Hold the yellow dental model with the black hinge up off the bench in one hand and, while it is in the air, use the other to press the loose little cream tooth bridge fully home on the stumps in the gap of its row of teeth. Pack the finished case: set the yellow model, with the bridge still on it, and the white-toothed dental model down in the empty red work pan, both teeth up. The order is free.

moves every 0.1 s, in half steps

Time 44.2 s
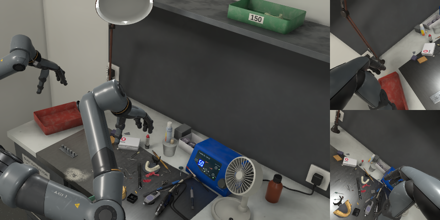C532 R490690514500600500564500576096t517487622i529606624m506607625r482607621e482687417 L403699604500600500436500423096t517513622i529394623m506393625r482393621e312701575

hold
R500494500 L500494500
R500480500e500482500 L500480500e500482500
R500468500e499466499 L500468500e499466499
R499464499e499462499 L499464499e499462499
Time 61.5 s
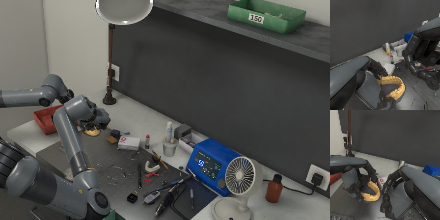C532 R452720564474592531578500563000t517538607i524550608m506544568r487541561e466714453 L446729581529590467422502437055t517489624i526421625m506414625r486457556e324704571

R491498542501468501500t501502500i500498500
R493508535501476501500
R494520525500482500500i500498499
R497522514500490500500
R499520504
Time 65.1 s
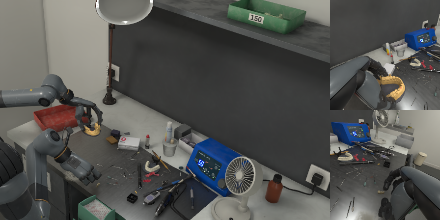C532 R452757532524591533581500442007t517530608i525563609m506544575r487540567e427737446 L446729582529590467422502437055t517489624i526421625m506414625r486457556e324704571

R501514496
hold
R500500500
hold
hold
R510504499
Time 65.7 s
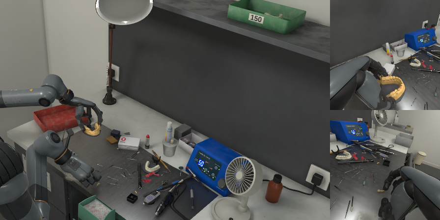C532 R452758532524591533581500441007t517530608i525563609m506544575r487540567e426737446 L446729582529590467422502437055t517489624i526421625m506414625r486457556e324704571

R518508496500502500500
R526512495
R530514496
R527518496
R521522496
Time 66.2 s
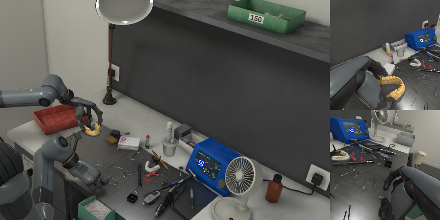C532 R459762531524591533580500440007t517530608i525563609m506544575r487540567e428737444 L446729582529590467422502437055t517489624i526421625m506414625r486457556e324704571

R511522497
R503518500501502499500
R499514499
R499508499500500500500
R499506499t500499500
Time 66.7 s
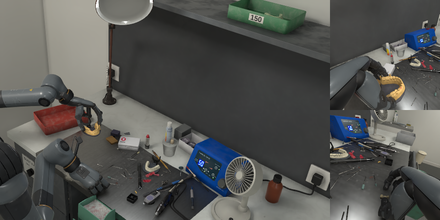C532 R460765531525591533580500440007t517530607i525563609m506544575r487540567e428737443 L446729582529590467422502437055t517489624i526421625m506414625r486457556e324704571

R500506500
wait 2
Rt500501501i500497500
Rt500503501i500495500
R501504499i500495500
Rt499503501i499495500
Ri499495500
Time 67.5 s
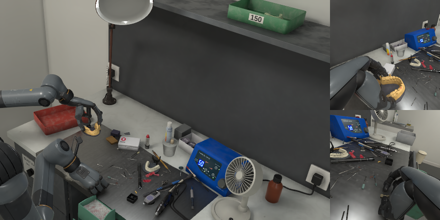C532 R460766531525591533580500440002t518533607i525558609m506544575r487540567e428737443 L446729582529590467422502437055t517489624i526421625m506414625r486457556e324704571

R501504499t499502501i499495500
Rt499503501i499495500
Rt499504501
Rt499501500i500499499
Rt500501499i500497498
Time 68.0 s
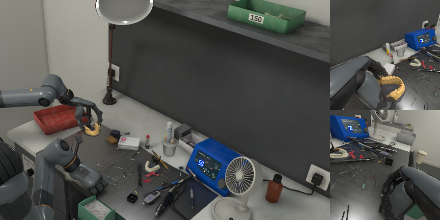C532 R460765531525591533580500440000t518536608i524552609m506544575r487540567e428737443 L446729582529590467422502437055t517489624i526421625m506414625r486457556e324704571

Rt500504497i499494496m500500497r500500497
Rt500506497i499493496
Rm500500497r500500497
Rt501507497m500500497r500500497
Rm500500497r500500497
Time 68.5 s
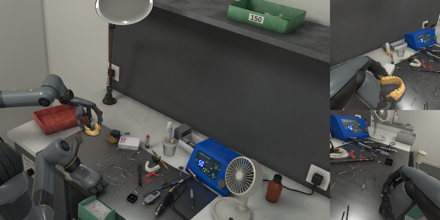C532 R460766531525591533580500440000t518535607i524552609m506544570r487540562e428737443 L446729582529590467422502437055t517489624i526421625m506414625r486457556e324704571

Rm500500497r500500497
hold
Ri500493496m500500497r500501497
hold
Rm500500497r500501498
hold
Rm500501498r500501499
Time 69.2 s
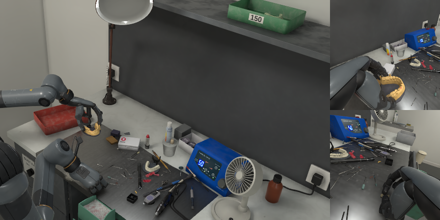C532 R460766531525591533580500440000t518535607i524551609m506544564r487542557e428737443 L446729582529590467422502437055t517489624i526421625m506414625r486457556e324704571

hold
hold
R499500499
R499498499
R500494500t501506498
R500488500t501504499i500496498
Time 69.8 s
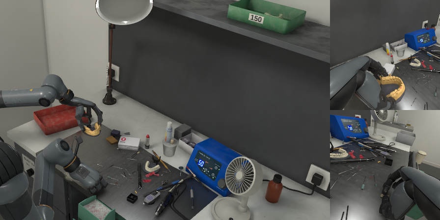C532 R460765531524591533580500440000t517535607i524551609m506545564r486542557e428737443 L446729582529590467422502437055t517489624i526421625m506414625r486457556e324704571

R500484500t501503499i500497498m500500501
R500482500r500500501e508498503
R500478500m500499502
R500476500
R500482500
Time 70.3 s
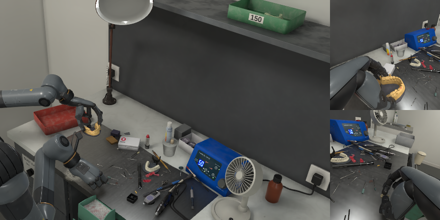C532 R460760531524591533580500440000t517535607i524551609m506544565r487542558e429737444 L446729582529590467422502437055t517489624i526421625m506414625r486457556e324704571

hold
hold
hold
R499480504500492500500
R497460511500484500500
